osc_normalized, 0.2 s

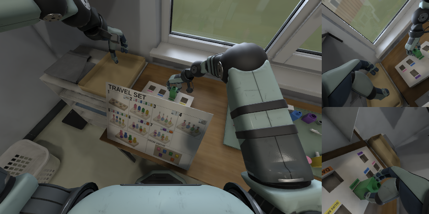R 588 -70 849, 1 -1 -100, 43 90 -1, 31, tips 13 17 104, 20 60 105, 5 60 105, -9 36 47. L 534 148 1109, 0 0 -100, -96 29 0, 50, tips 13 -8 105, 20 -70 105, 5 -70 105, -8 -33 55. Base. Head 0 57. Camera 125 1 1400, 54 0 -84, 0 -100 0

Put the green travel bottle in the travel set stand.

[0.000, 0.000, -0.029, 0.000, 0.000, 0.000, 0.60, 0.000, 0.000, 0.000, 0.000, 0.000, 0.000, 0.000, 0.000, 0.000, 0.000, 0.000, 0.000, 0.000, 0.000, 0.000, 0.000, 0.000, 0.000, -0.23, 0.000, 0.000, 0.000, 0.000, 0.000, 0.000, 0.000, 0.000, 0.000, 0.000, 0.000, 0.000, 0.000, 0.000, 0.000, 0.000, 0.000]
